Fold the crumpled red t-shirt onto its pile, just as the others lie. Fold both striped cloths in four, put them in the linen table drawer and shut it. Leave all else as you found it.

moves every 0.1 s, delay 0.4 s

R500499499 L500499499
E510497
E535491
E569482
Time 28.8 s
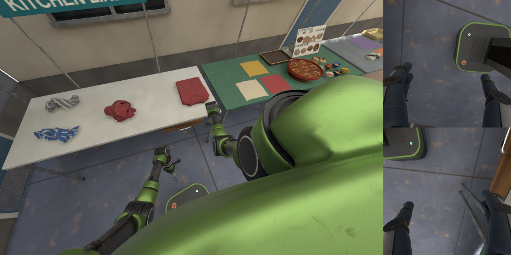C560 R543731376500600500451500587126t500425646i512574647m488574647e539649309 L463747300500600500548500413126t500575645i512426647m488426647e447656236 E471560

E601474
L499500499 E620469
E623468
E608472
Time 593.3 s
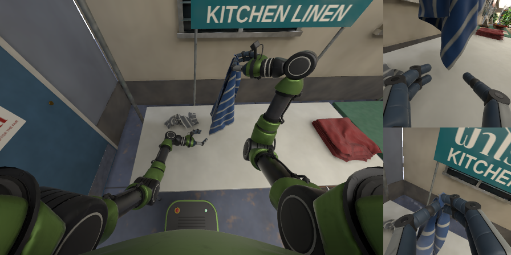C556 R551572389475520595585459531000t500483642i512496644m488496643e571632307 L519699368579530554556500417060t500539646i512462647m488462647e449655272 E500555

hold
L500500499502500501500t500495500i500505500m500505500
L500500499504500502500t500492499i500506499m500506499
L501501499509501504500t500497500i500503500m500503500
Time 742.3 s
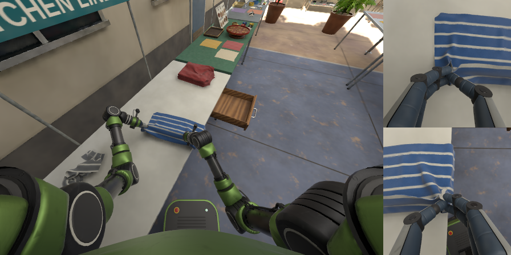C556 R502684353513590541595500469000t500492644i512500646m488501645e550659251 L416684381514590541595500468000t500507642i512500645m488498645e426648285 E500555

hold
hold
hold
hold
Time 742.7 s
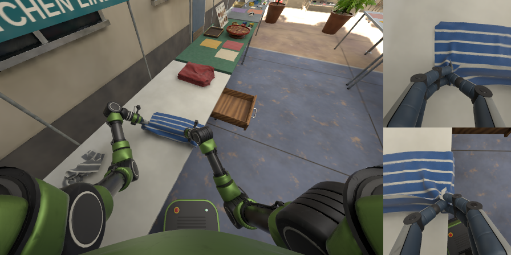C556 R503681357514590541595500468000t500492644i512500646m488501645e549659254 L417681385514590542595500469000t500507642i512500645m488498645e425646288 E500555

B503499500
B513495500
B526491500
B537487500
B544484500
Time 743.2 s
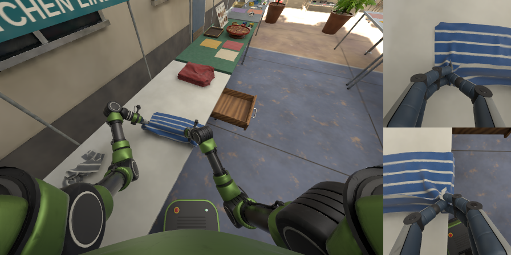C556 R503681357514590541595500468000t500492644i512500646m488501645e549659255 L417681385514590542595500469000t500507642i512500645m488498645e425646289 E500555

B546483500
B543485500
B534488500
R499497494501500500500 B522492500
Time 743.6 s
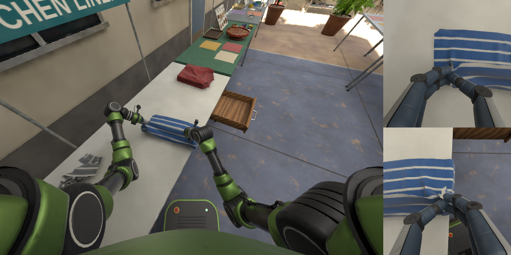C555 R504680358514590542595500468000t500492644i512500646m488501645e549659257 L418680386514590542595500469000t500507642i512500645m488498645e426646291 E500555

hold
hold
hold
hold
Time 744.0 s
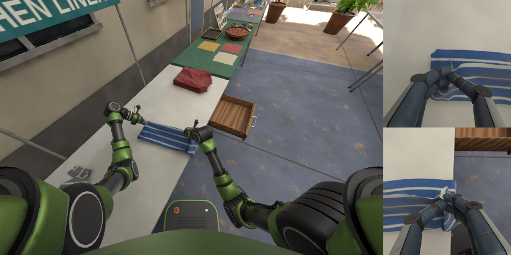C556 R503681356514590541595500468000t500492644i512500646m488501645e548658253 L417681384513590541595500469000t500507642i512500645m488498645e425646286 E500555

hold
hold
hold
hold
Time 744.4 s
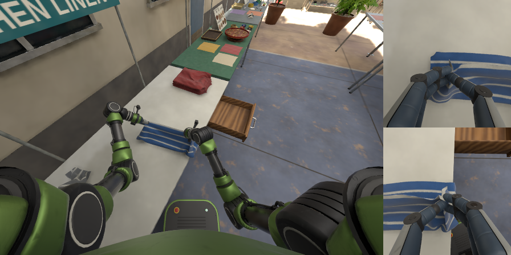C555 R503680356514590542595500468000t500492644i512500646m488501645e549659255 L417680385514590542595500469000t500507642i512500645m488498645e426646289 E500555

hold
hold
hold
hold
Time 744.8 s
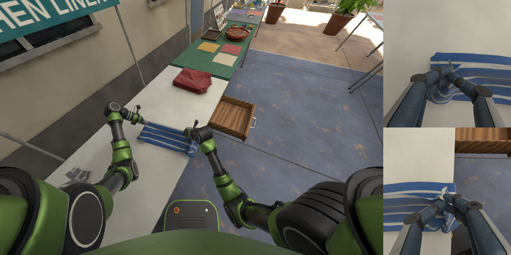C556 R503681357514590541595500468000t500492644i512500646m488501645e549659254 L417681385514590542595500469000t500507642i512500645m488498645e425646288 E500555

hold
hold
R501501499 L501501499
R501504500498500501500 L502503501498500501500
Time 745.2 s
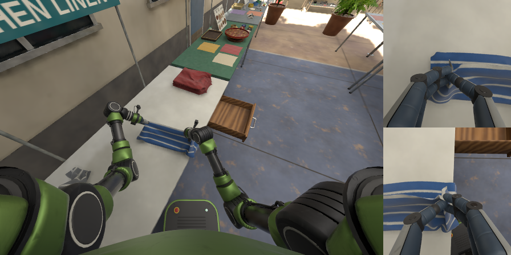C556 R503681357514590542595500468000t500492644i512500646m488501645e549659255 L417681385514590542595500469000t500507642i512500645m488498645e425646289 E500555

R502508502497501501500 L503508504497501501500
R503512505495501502500 L504512507495501502500
R504517506494501502500 L505516510494501502500
R504520508493501503500 L505519511493501503500
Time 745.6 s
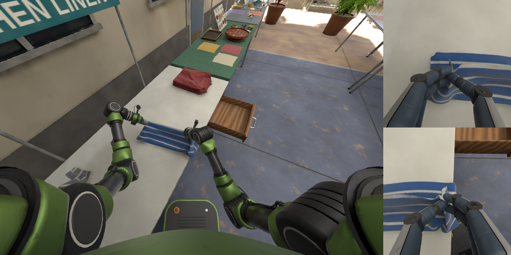C556 R503681357514590542595500468000t500492644i512500646m488501645e549659255 L417681385514590542595500469000t500507642i512500645m488498645e425646289 E500555

R504522508492502503500 L506520512492501503500
R504522508492502503500 L506521512492502503500
R505522508492502503500 L506522513491502503500
R505522508492501503500 L505522513492502503500
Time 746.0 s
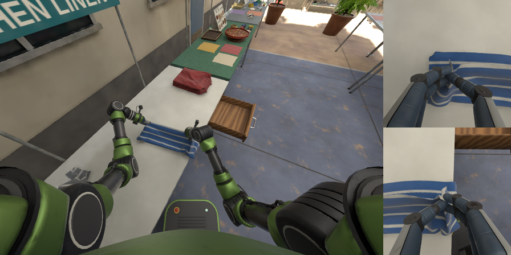C556 R504685358513592537595500467000t500492644i512500646m488501645e548658256 L418685388513592537595500468000t500507642i512500645m488498645e425644292 E500555

R504521507492501503500 L505520512492501503500
R504518507493501503500 L505517509493501503500
R503514504495501502500 L505513507495501503500
R503510503496501502500 L503509504497501502500
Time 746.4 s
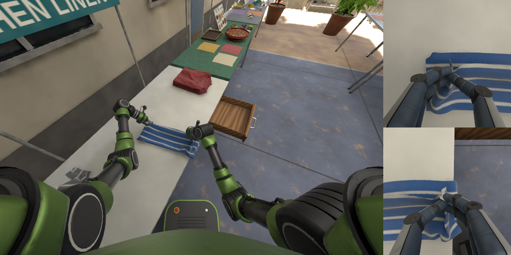C556 R505692361510595528594500466000t500492644i512500646m488501645e548658260 L420693392510595528594500466000t500507642i512500645m488498645e425639299 E500555

hold
L501502500
R501500499500500500500
hold
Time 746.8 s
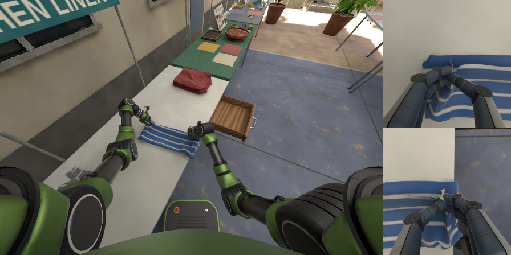C556 R506698363508598521594500465000t500492644i512500646m488500645e547657264 L421698395508598521594500465000t500507642i512500645m488498645e425632306 E500555

hold
L501498499
R500500500
R501501500499500500500 L501500500
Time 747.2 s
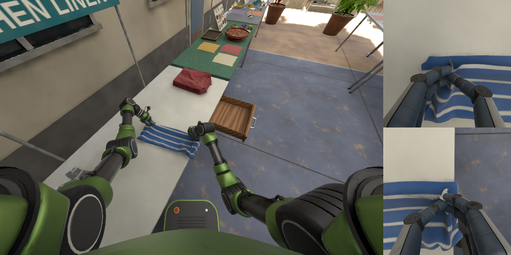C556 R506699363507598519593500464000t500492644i512500646m488500645e547657265 L421700395507598520593500464000t500507642i512500645m488498645e425630308 E500555

R501502502 L502502501
R502505503498500501500 L502504502
R502507506497500501500 L502506503501500500500
R503510508495500502500 L502509505501500499500
R503511509495500502500 L503511507502499499500
R503512509495499502500 L503511507
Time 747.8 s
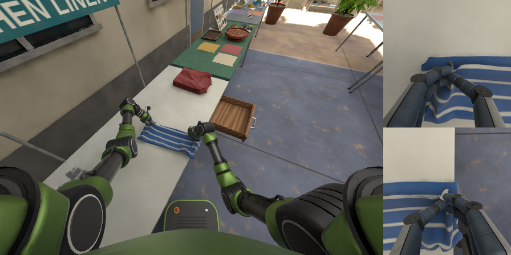C556 R506700364507598519593500464000t500492644i512500646m488500645e547656265 L421700396507598520593500464000t500507642i512500645m488498645e425629309 E500555

R503511508495499502500 L503510506
R502508507 L502507504502500500500
R502506504497500501500 L502505502
R501503502
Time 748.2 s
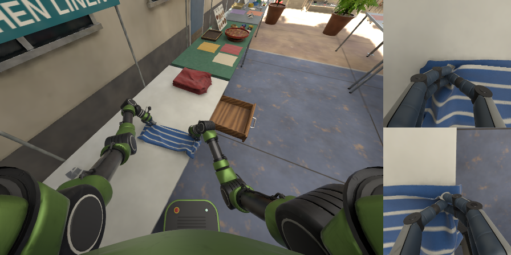C556 R507703366506599514593500464000t500492644i512500646m488500645e546655269 L422703398508597521594500465000t500507642i512500645m488498645e424627311 E500555

hold
hold
hold
hold
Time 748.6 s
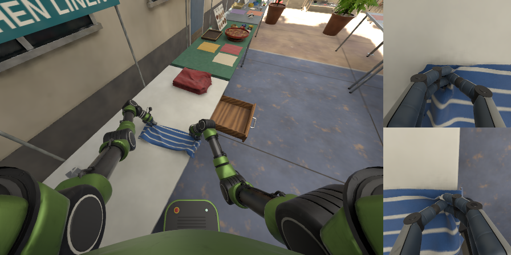C556 R507706368504599510594500465000t500492644i512500646m488500645e546654273 L422706400508597522594500465000t500507642i512500645m488498645e424623314 E500555

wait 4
R503500503
R504500507
hold
hold
hold
L501498497
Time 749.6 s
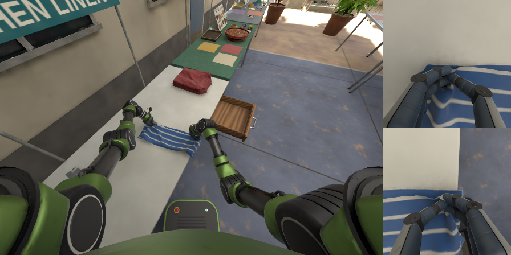C556 R507706369504599510594500465000t500492644i512500646m488500645e546654274 L422706400508597523594500465000t500507642i512500645m488498645e424622315 E500555

R501499500
hold
hold
hold
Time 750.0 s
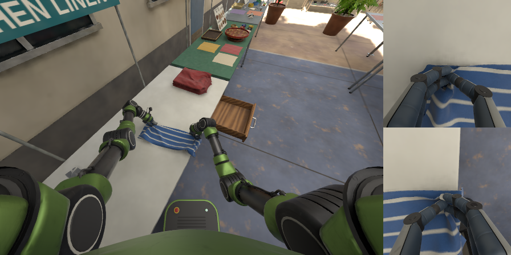C556 R508706370504599509594500465000t500492644i512500646m488500645e546653275 L422706400508597523594500465000t500507642i512500645m488498645e424622315 E500555

hold
R502500499t500529481i500476485m500480488 Lt500477486m500522487
R503500498t500518489i500488492m500491494 Lt500487493i500509494m500511493
R504500498t500495499i500512499m500513501 Lt500506501i500488500m500491500
R504500498t500478501i500527500m500526502 Lt500520503i500479501m500481501
R505500498t500474502i500526500m500529502 Lt500524504i500478501m500475501
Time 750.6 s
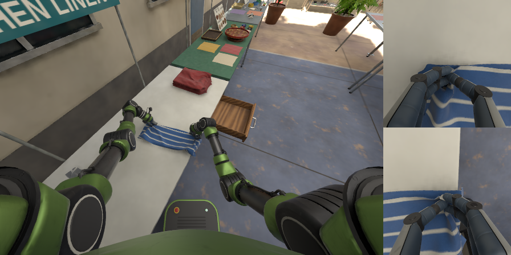C556 R508706370504599510594500465000t500492644i512500646m488500645e546653275 L422706400508597523594500465000t500507642i512500645m488498645e424623314 E500555

R505499498i500522501 Li500480502m500480501
R505499498t500492500i500510500m500510500 Lt500507501i500489501m500490501
R504499497m500503500
R504499497i500501500
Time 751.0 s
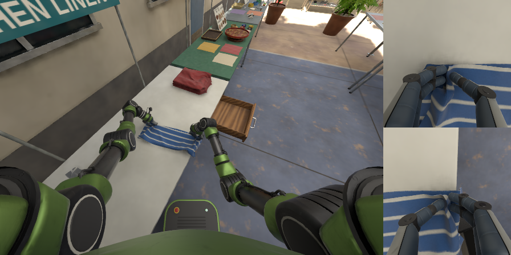C556 R509706370504599510594500465019t500480645i512517646m488517646e546653275 L423706400508597523594500465015t500518644i512486645m488486646e424623314 E500555

R504500497t500501500
R505500498
R505500498
R504499498
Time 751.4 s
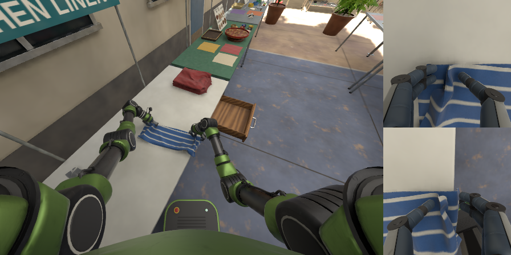C556 R510706370504599510594500465047t500467645i512531646m488531646e546654274 L422706400508597523594500465041t500530645i512472646m488472647e424623314 E500555

R504499498
R504499498
R505499498
R505499498
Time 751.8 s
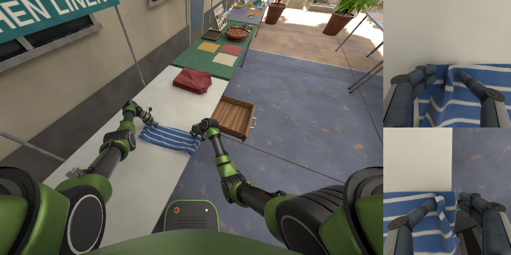C556 R512706369504599509594500465046t500468645i512531646m488531646e547654274 L422706400508597523594500465041t500530645i512472646m488472647e424623314 E500555

R504499498
R503499498
hold
hold
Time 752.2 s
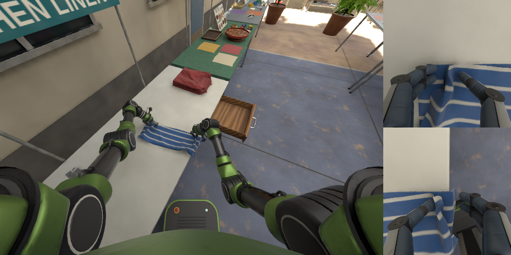C556 R513706369504599509594500465046t500468645i512531646m488531646e547654273 L422706400508597523594500465041t500530645i512472646m488472647e424623314 E500555

hold
hold
R501498499 L500496499
R502495498 L500493498
R503490498 L500488499
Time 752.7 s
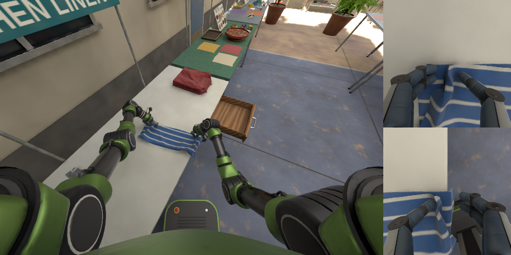C556 R514706369504599510594500465046t500468645i512531646m488531646e548654273 L422706400508597523594500465041t500530645i512472646m488472647e424623314 E500555

R504486497 L500484498
R505482496501500501500 L500479498
R506480495502500502500 L500476497
R508480492503500505500 L499475496502500499500
R511482489505500507500 L499475495503500499500
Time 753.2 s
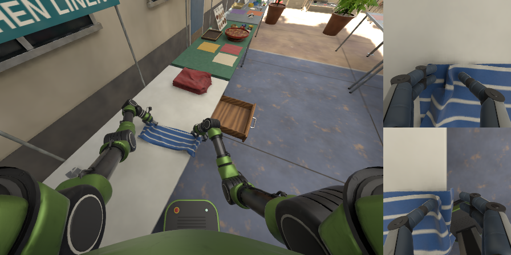C556 R514705368504599510594500465046t500468645i512531646m488531646e548654272 L422704400508597523594500465041t500530645i512472646m488472647e424624313 E500555

R514485485507501511500 L498477493505500498500
R516488481509501513500 L498477492506500498500
R517489479511501515500 L498479491507500497500
R517490478511501516500 L498480490507500497500
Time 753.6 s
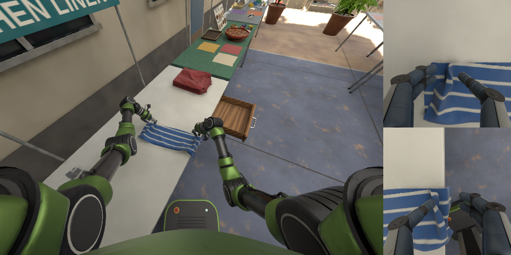C556 R516699367501599512594503465046t500468645i512531646m488531646e549655270 L422697399509597524594500465041t500530645i512472646m488472647e424627311 E500555

R517490478511501516500 L497480491507500497500
R518491479512501516500 L497480490507500497500
R518491479512501516500 L497480491507500497500
R518491479512501516500 L497481491507499497500
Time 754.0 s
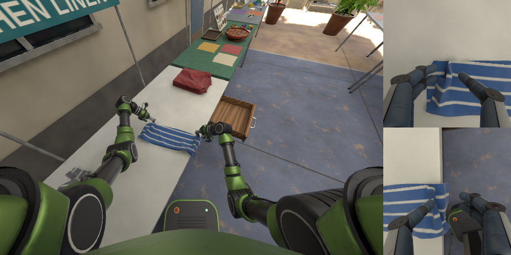C556 R520695362487597522592520465046t500468645i512531646m488531646e552658260 L421690397511595530594500465041t500530645i512472646m488472647e425633305 E500555

R516491480511501515500 L498482491507499498500
R514492482510501513500 L498484492506500498500
R511494486507501510500 L499488494505500498500
R508496490505500508500 L499491496
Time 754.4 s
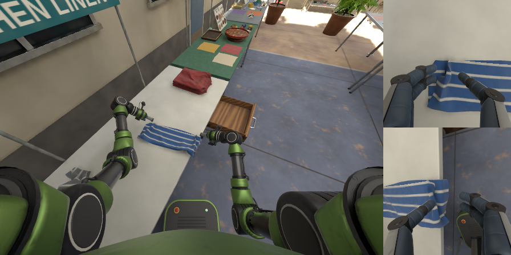C556 R525692356471590534586540468046t500468645i512531646m488531646e555660247 L420684395514592537594500465041t500530645i512472646m488472647e424638300 E500555

L499495497502500499500
R502498497
hold
hold
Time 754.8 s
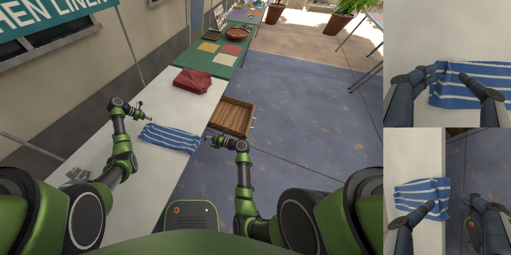C556 R529689351460581543579554472046t500468645i512531646m488531646e554659237 L419680393516589543594500466041t500530645i512472646m488472647e424641296 E500555

hold
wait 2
R500500499
L500499500
hold
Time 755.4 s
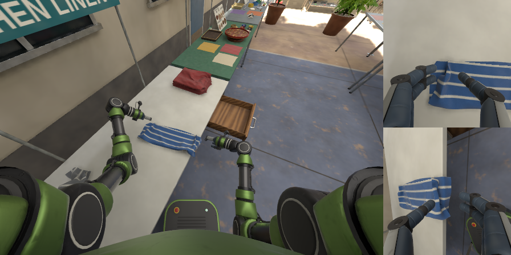C556 R530689350457579544578557474046t500468645i512531646m488531646e553659235 L419679393516588544594500466041t500530645i512472646m488472647e424642294 E500555

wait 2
R501500499502499499500t500503500i500496500m500496500 L503500497501499500500t500496500i500504500m500505500
R501500499504497498500t500504500i500495500 L506502495t500495500i500505500m500506500
R502500499507494496500t500504500m500495500 L511505491502497500500t500495500m500506500
R504499499509491494500t500504500i500496500m500496500 L515507488503496499500t500495500i500505500m500506500
R506500499512487493500 L520509485505495499500t500495500i500505500m500506500
R507500499515485491500t500512497i500491498m500491498 L524511482506494499500t500495500i500505500m500506500
R507500499516483490500t500502500i500498500m500498500 L526512481506493499500t500495500i500505500m500506500
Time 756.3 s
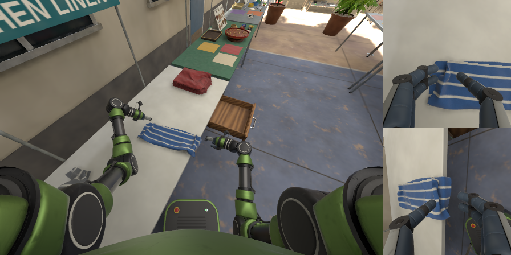C556 R530689350457578545579557476040t500471645i512527646m488528646e553659235 L420679392516588545594500466033t500526645i512476646m488476647e425642294 E500555

R506500499517483490500t500508498i500493499m500493499 L527513480506493499500t500495500i500505500m500506500
R506500499517483490500t500495502i500503501m500503501 L527513480506493498500t500495500i500505500m500506500
R507501499517483490500 L527514479507493498500t500495500i500505500m500506500
R507501499517482489500 L527513480507493498500t500495500i500505500m500506499
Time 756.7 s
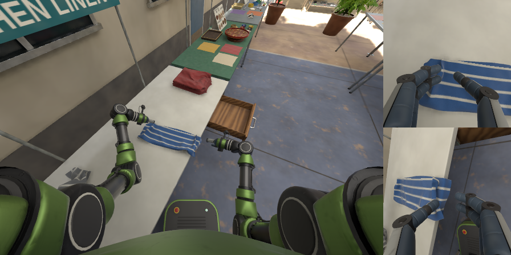C556 R531689350457576549585552495025t500479644i512521646m488522646e553659236 L426682388514586550596501472021t500520645i512481646m488483647e429648286 E500555

R507500500517482489500 L527513480507493498500t500495500i500505500m500506499
R506500500517483489500 L526512481506493499500t500495500i500505500m500505500
R506500500517483489500 L523511483505494499500t500495500i500505500
R504501499517484488500 L518509486504495499500t500495500i500505500
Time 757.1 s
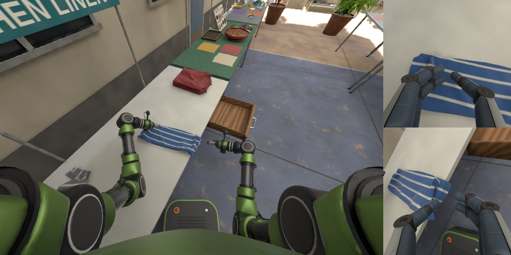C556 R533689350456571555589541520029t500476645i512522646m488523646e553659238 L434687382511582556598501480008t500514645i512487647m488490647e434654274 E500555

R504501500517484487500 L513507489503496499500t500496499i500503499m500503499
R502501500517485486500 Lt500487493i500510495m500511495
R502501500517486486500 Lt500477485i500518490m500519489
R501502500517487486500 Lt500475484i500520489m500521488
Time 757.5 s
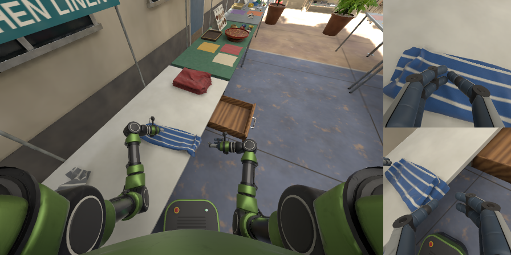C556 R535690350453565559587524543032t500475646i512523646m488524646e554660241 L442691377508578562599501487000t500508645i512493647m488495647e439657263 E500555

R501502500517487485500 Lt500483490i500514493m500515492
R500502501517487485500 Lt500492496i500508497m500509496
R500501501517487485500 Lt500498499i500502499m500503498
R501502500517487485500 Lt500504502i500498501m500499501
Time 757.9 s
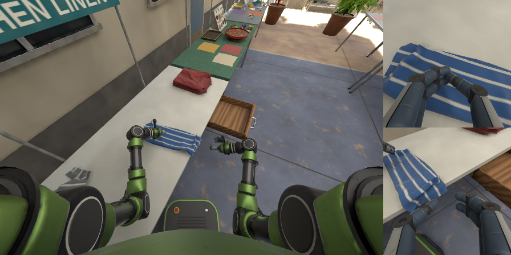C556 R536690351453561564581501559032t500475646i512523646m488524646e554660242 L444692375507577563599500490000t500501642i512498644m488499645e441658258 E500555

R501502500518486485500 Lt500504501i500497501m500498501
R501502500518486485500
R501502500518487485500 Lm500499500
R501502500517487485500
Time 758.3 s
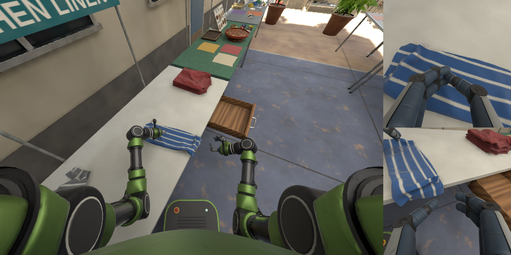C556 R536691351453556568570477568032t500475646i512523646m488524646e554660242 L444692375507577564599500490000t500502643i512497645m488498645e441658257 E500555

R501502500517487485500 Lt500502501
R501502501517487486500
R501502501518487486500
R501502501519487487500
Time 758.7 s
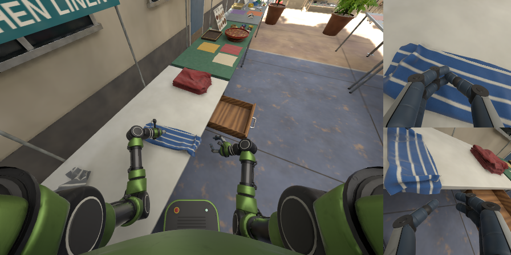C556 R536691352451550571554453570032t500475646i512523646m488524646e554660240 L444692375507577564599500490000t500504643i512496646m488497646e441658257 E500555

R501502500519487488500 Lm500498500
R501503499520487490500 Lt500502500i500501500
R502503499520487491500
R501504499521486492500
